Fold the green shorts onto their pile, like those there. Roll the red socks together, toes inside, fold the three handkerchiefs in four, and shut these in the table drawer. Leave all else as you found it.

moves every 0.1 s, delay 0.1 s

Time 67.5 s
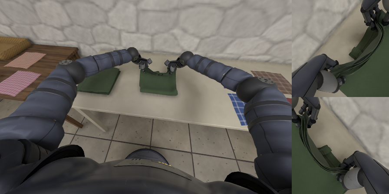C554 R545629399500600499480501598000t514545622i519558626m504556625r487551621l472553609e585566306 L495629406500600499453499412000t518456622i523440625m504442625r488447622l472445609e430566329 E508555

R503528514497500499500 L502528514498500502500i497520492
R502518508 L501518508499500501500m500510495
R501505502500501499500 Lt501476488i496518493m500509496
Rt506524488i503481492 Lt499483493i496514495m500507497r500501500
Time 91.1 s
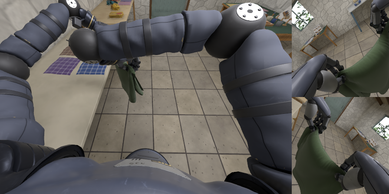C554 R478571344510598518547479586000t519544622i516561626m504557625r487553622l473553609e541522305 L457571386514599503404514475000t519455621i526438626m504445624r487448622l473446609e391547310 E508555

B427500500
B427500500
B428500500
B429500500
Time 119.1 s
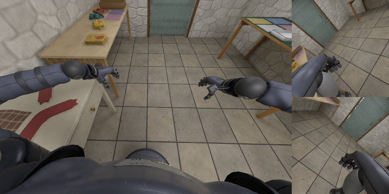C554 R577605337500599514497486599069t515505624i521589625m504589625r487589622l473589609e634541249 L449605356507599513453514413070t515496624i521411625m504411625r488411622l473410609e367554284 E508555

B534500500
B530500500
B527500500
B524500500
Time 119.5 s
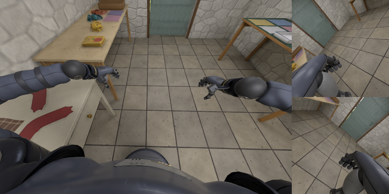C554 R577605337499599514497486599069t515505624i521589625m504589625r487589622l473589609e634541249 L449605356507599512453514413070t515496624i521411625m504411625r488411622l473410609e367554283 E508555

B521500500
B518500500
B514500500
B510500500
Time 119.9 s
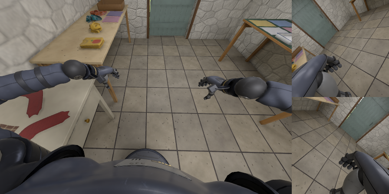C554 R577605337499599514497486599069t515505624i521589625m504589625r487589622l473589609e634541249 L449605356507599512453514413070t515496624i521411625m504411625r488411622l473410609e367554283 E508555

B507500500
hold
B501500501
B501500506
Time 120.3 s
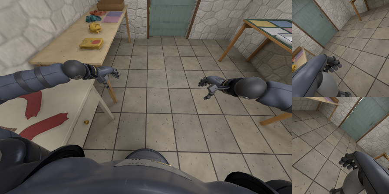C554 R577605337499599514497486599069t515505624i521589625m504589625r487589622l473589609e634541249 L449605356507599512453514413070t515496624i521411625m504411625r488411622l473410609e367554283 E508555

B503500513
B504500520
B506500526
R499500501 L499500500 B507500532
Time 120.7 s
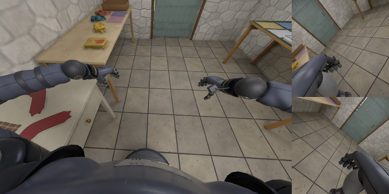C554 R577605337499599514497486599069t515505624i521589625m504589625r487589622l473589609e634541249 L449605356507599513453514413070t515496624i521411625m504411625r488411622l473410609e367554284 E508555

B508500538
L499500500 B509500544
B510500549
R499500501 B511500554
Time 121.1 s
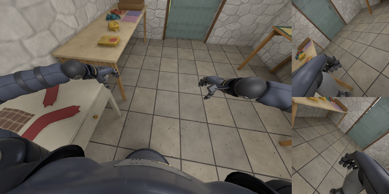C554 R577605337499599514497486599069t515505624i521589625m504589625r487589622l473589609e633541250 L449604356507599513453514413070t515496624i521411625m504411625r488411622l473410609e367554284 E508555

B512500559
L499500500 B513500564
B514501569
L499500499 B515501573
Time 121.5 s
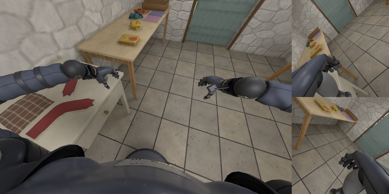C554 R577605337499599514497486599069t515505624i521589625m504589625r487589622l473589609e633541250 L448605356507599513453514413070t515496624i521411625m504411625r488411622l473410609e367554283 E508555

B516501576
B517501578
B517501581
B517501583
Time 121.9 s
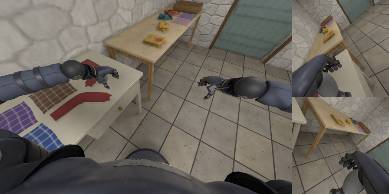C554 R577605337499599514497486599069t515505624i521589625m504589625r487589622l473589609e633541250 L448605356507599513453514413070t515496624i521411625m504411625r488411622l473410609e367554283 E508555

B517501585
R499499500 B518501586
B518501586
B518501586
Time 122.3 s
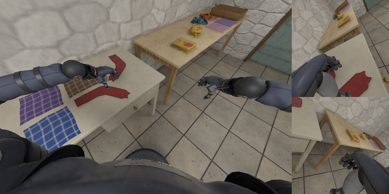C554 R577604337499599514497486599069t515505624i521589625m504589625r487589622l473589609e633541250 L448605356507599513453514413070t515496624i521411625m504411625r488411622l473410609e367554283 E508555

B518501586
B518501585
B517501583
B516501581
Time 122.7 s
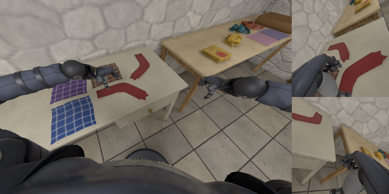C554 R577605337499599514497486599069t515505624i521589625m504589625r487589622l473589609e633541250 L448605356507599513453514413070t515496624i521411625m504411625r488411622l473410609e367554283 E508555

R500500499 B516501578
B516501575
B515501571
B514501567
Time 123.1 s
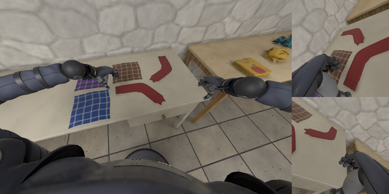C554 R577605337500599514497486599069t515505624i521589625m504589625r487589622l473589609e634541245 L448605356507599513453514413070t515496624i521411625m504411625r488411622l473410609e368554286 E508555

B513501563
B512501558
B511501552
L501500500 B510501546
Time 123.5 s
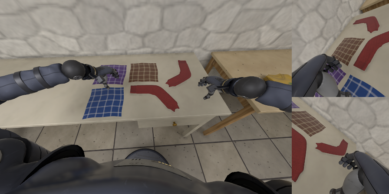C554 R577605337500599514497486599069t515505624i521589625m504589625r487589622l473589609e634541250 L448605356507599513453514413070t515496624i521411625m504411625r488411622l473410609e367554283 E508555

R501500499 B509501540
B507501534
B506501528
B505501522
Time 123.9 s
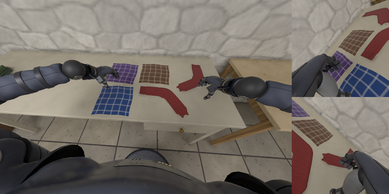C554 R577605337500599514497486599069t515505624i521589625m504589625r487589622l473589609e634541250 L449605356507599513453514413070t515496624i521411625m504411625r488411622l473410609e367554283 E508555

L501499500 B503500515
R501500499 B502500508
hold
hold
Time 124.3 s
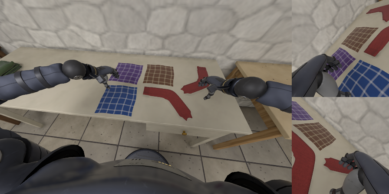C554 R577605337500599514497486599069t515505624i521589625m504589625r487589622l473589609e634541249 L449605356507599513453514413070t515496624i521411625m504411625r488411622l473410609e367554284 E508555

hold
hold
E496500
E480500
E458500
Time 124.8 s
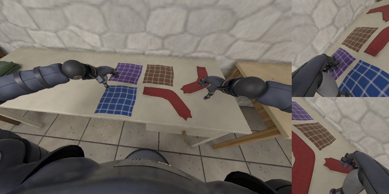C554 R575605339499599514495486599069t515505624i521589625m504589625r487589622l473589609e633542252 L446605355507599513455514412070t515496624i521411625m504411625r488411622l473410609e366554281 E507555

E446500
E455500
hold
hold
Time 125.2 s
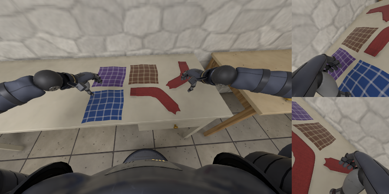C554 R554605352497599514476486596069t515505624i521589625m504589625r487589622l473589609e628542278 L424605343504599514472514405070t515496624i521411625m504411625r488411622l473410609e360554255 E496555

hold
hold
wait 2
R497500506500506500500
R494501511499512500500t500501500i500498500r500499500l500501500
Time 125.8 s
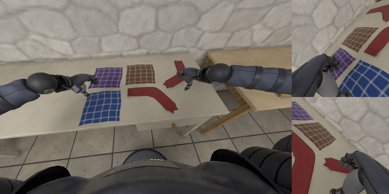C554 R552605353497599513476486596069t515505624i521589625m504589625r487589622l473589609e626541282 L423605342504599514474514405070t515496624i521411625m504411625r488411622l473410609e360554253 E495555

R493503514499514500500i500499500m500499500
R493504514499514500500i500499500
R494506514499514501500m500498500r500499500
R494507514499514501500i500499500m499500500r500498500l500499500
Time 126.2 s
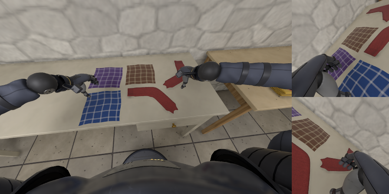C554 R550606358499599512497488599068t515506624i521588625m504588625r487589622l473590609e620540292 L423605342504599514474514405070t515496624i521411625m504411625r488411622l473410609e360554253 E495555

R495508514499513500500t501505500i500496500m500499500
R495509514499513500500t500502500i500498500m500498500l500499500e479498523
R495510514499514500500t500505500i500497500
R495510514499514500500t500501500i499500500m501500500r500499500l500499500
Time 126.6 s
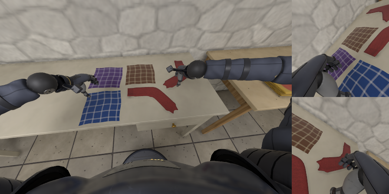C554 R547610365500599511517489598063t515508624i521585625m504587625r487587622l473589609e611540302 L423605342504599514474514405070t515496624i521411625m504411625r488411622l473410609e360554253 E495555

R495512514499514500500t500499500m500499500
R496513514499514500500t500499500m500498500r500498500l500499500
R496513515499514500500
R496513515499513501500t500501500i501499500m500499500l500499500
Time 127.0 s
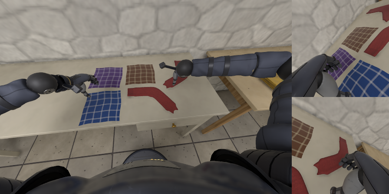C554 R546615371502600509538491592061t515509624i520585625m504585625r487585622l473587609e602542310 L423604342504599514474514405070t515496624i521411625m504411625r488411622l473410609e360554253 E495555

R497514515499513501500m500499500
R498514515499514500500r500499500l500499500e477505515
R498515515499514500500t500505500i500497500m500498500
R497516515499514500500t500501500i500499500m500499500r500499500l500499500
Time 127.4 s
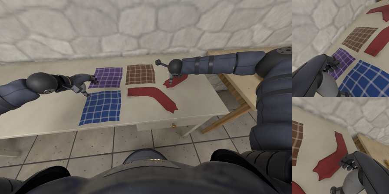C554 R544621378503600506556493583059t515510624i521584625m504584625r487584622l473586609e593546317 L423604342504599514474514405070t515496624i521411625m504411625r488411622l473410609e359554253 E495555

R498518515499514500500
R498520516499513500500t500499500i499500500m500499500r500499500l500499500
R498523516499513500500
R498525514499513500500i500499500
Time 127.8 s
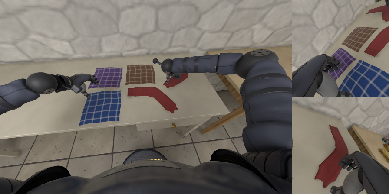C554 R544630384503600503572495569057t515511624i521583625m504583625r487584622l473585609e583553322 L423604342504599514474514405070t515496624i521411625m504411625r488411622l473410609e360554253 E495555

R499524508500508500500
R500522503
R501518500e496508500
R500513499e495504501
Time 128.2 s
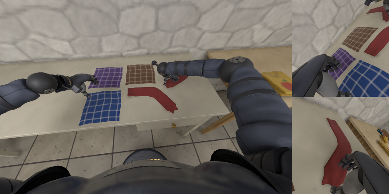C554 R543640387504600502578496562056t515511624i521582625m504582626r487583622l473585609e578559323 L423604342504599514474514405070t515496624i521411625m504411625r488411622l473410609e360554253 E495555

R500508500
R500506500
hold
R500501500
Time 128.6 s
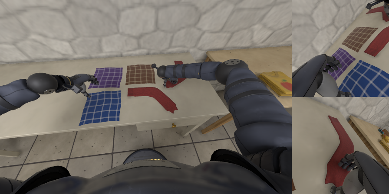C554 R543644388504600503578495562056t515511624i521582625m504582625r487583622l473585609e577560323 L423605342504599514474514405070t515496624i521411625m504411625r488411622l473410609e360554253 E495555

hold
hold
R501501500t500503500i500499500m500499500r500493500l500494500
R502501501t501510499i500495500m500497499
R503501502501500499500t502521497i500489499m500494499
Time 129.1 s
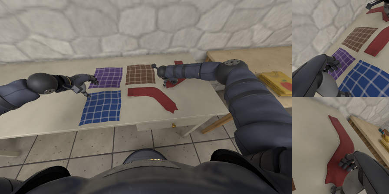C554 R543644388503600503578496562052t515514624i521580625m504581625r487578622l473580609e577560323 L423605342504599514474514405070t515496624i521411625m504411625r488411622l473410609e360554253 E495555

R503501502t502524496i500487499m500492499r500497500l500497500
R503500502t502528492i499483497m500489498r500495500l500495500
Rt502522493i499485497m500488498r500492500l500492500
R502499501501500499500t500510497i500491498m500491499r500491500l500491500
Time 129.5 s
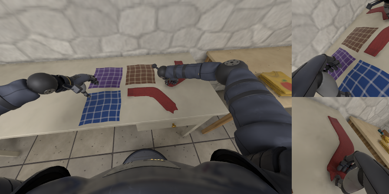C554 R545644388504600503578494562004t517546617i520561622m504569623r487572622l473574609e577561323 L423605342504599514474514405070t515496624i521411625m504411625r488411622l473410609e360554253 E495555

R502500502t499498502i500498500r500493500l500493500
R502500502t499492504i500502501m500500501r500497500l500497500
R502500502500500499500t498486506i500505502m500502502r500501500l500501500
R502500502501500499500t498483506i501507503m500503502l500502500
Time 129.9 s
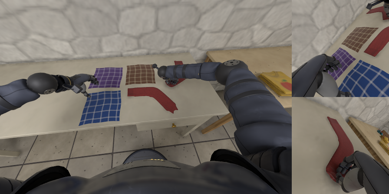C554 R546644389506600504578493562008t516540621i520561623m504565624r487566622l473568609e576561323 L423605342504599514474514405070t515496624i521411625m504411625r488411622l473410609e360554253 E495555

R502500501501500499500t499489504i501503502m500500501r500499500l500499500
R502501500501500499500t500498501r500495500l500495500
R502502501501500499500t501507499i500496499m500498500r500495500
R502502501501500498500t501515495i499492497m500496498r500496500l500496500
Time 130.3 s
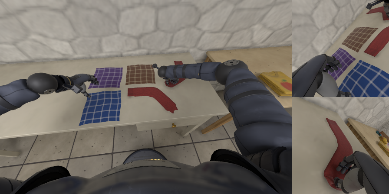C554 R546643390507600506578491562015t516535623i521564625m504565625r487563622l472565609e577561323 L423605342504599514474514405070t515496624i521411625m504411625r488411622l473410609e360554253 E495555

R503502501501500498500t499499501i500498500m500497500
R503501501501500498500i500499501m500497500
R502500502502500498500t499495503m500498501r500496500l500496500
R501501501i500497501m500496501
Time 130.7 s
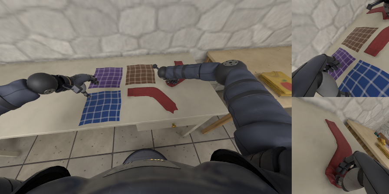C554 R547643391510599508578487562008t515538623i521560625m504561625r487560622l472562609e576561324 L423605342504599514474514405070t515496624i521411625m504411625r488411622l473410609e360554253 E495555

R501501500t500501501i500496500r500494500l500495500
Rt500502501i500495500m500495500r500494500l500495500
R502501501t500503501i500494500m500494500r500494500l500495500
Rt500504500i500495500m500495500r500494500l500495500
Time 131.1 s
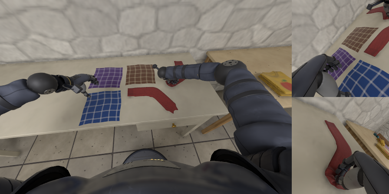C554 R548643391510599509578487562000t515540625i521555626m504556626r487553622l472555609e576561323 L423605342504599514474514405070t515496624i521411625m504411625r488411622l473410609e360554253 E495555

Rt500506500i500494500m500495500r500494500l500495500
Ri500494499m500494500l500495500
Rt500506499i500493498m500494499
Rt501509497i499493498
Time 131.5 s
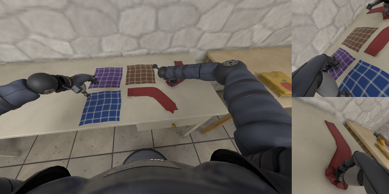C554 R548643391510599509578486562000t515543626i522551626m504550626r487547622l472549609e576561323 L423605342504599514474514405070t515496624i521411625m504411625r488411622l473410609e360554253 E495555

Rt503525490i498486494m500493496
Rt505536482i497479490m501490494
Rt506538480i497478489
Rt506535482i497477489m501491495
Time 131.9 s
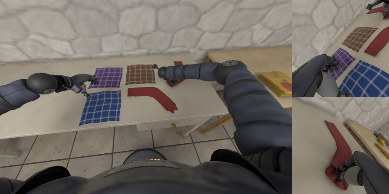C554 R548643391510599508578487562000t514549624i522551626m505548625r487547622l472549609e576561323 L423605342504599514474514405070t515496624i521411625m504411625r488411622l473410609e360554253 E495555

hold
R501494501
R502485503
R504478505
